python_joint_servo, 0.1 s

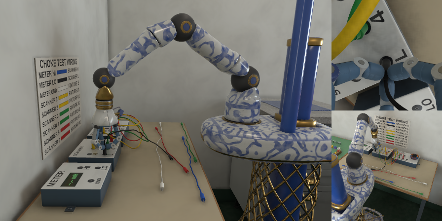R joints -17 51 -3 79 2 49 -107, 598 146 879, 1 -1 -100, -51 86 -1, 7, tips 0 -12 132, 9 5 133, -10 6 133. Torso joints 568. Base. Camera 413 1010 1210, -3 -98 -21, -100 3 3
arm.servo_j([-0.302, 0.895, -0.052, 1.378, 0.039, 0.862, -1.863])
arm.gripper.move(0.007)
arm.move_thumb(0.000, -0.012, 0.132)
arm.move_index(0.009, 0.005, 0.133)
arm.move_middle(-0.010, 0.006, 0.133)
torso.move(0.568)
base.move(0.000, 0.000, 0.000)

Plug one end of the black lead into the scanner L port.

arm.servo_j([-0.300, 0.920, -0.050, 1.367, 0.039, 0.852, -1.863])
arm.gripper.move(0.000)
arm.move_thumb(0.000, -0.004, 0.127)
arm.move_index(-0.003, -0.001, 0.125)
arm.move_middle(0.001, -0.001, 0.125)
